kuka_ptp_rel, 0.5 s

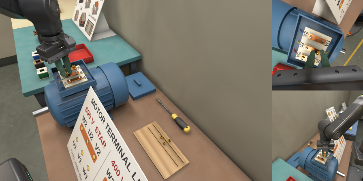R joints -41 30 95 0 54 -63, 434 236 259, 0 0 -100, -97 -23 0, 16. Torso joints 496. Base. Camera 270 -278 629, 52 49 -70, 69 -72 1

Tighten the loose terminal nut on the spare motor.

PTP_REL {A1 0.01, A2 -0.14, A3 0.24, A4 -0.07, A5 -0.45, A6 -59.15}
